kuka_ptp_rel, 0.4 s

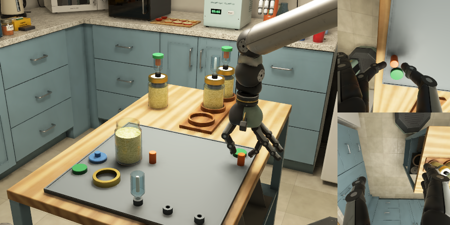R joints -37 135 38 111 -69 29 55, 492 -321 333, 0 0 -100, 0 100 0, 126, tips 0 -75 145, 23 74 147, 0 74 147, -23 74 147. L joints 92 71 -121 98 -61 -3 -64, 442 466 56, 0 0 -100, 100 0 0, 33, tips 0 26 145, 23 -100 131, 0 -24 147, -23 -102 129. Torso joints 841. Base. Camera 313 1489 615, 30 -87 -40, -94 -33 1

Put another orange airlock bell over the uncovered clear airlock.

L: PTP_REL {A1 -1.02, A2 -0.62, A3 -0.13, A4 -0.78, A5 1.10, A6 -0.06, A7 -0.12}
L: GRIP(17.0)
L: SET_thumb({thumb_x 0.0, thumb_y -5.4, thumb_z 0.0})
L: SET_middle({middle_x 0.0, middle_y 5.8, middle_z 0.0})
